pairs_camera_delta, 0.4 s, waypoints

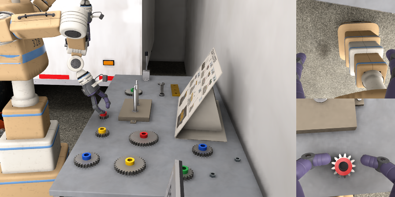R -175 53 1326, 51 83 23, -17 36 -92, 43, tips 0 -30 131, 0 30 131. L -310 -297 1616, -1 93 36, 12 36 -93, 126, tips 0 75 146, 0 -74 147. Base. Camera 562, 1 -93 -36

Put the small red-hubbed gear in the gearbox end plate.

R: position x=-11 y=+12 z=+9 rotation rx=-0.3 ry=+0.1 rz=-0.3 thumb thumb_x=+0 thumb_y=+0 thumb_z=+1 index index_x=+0 index_y=+0 index_z=+0 | L: position x=+0 y=+0 z=+0
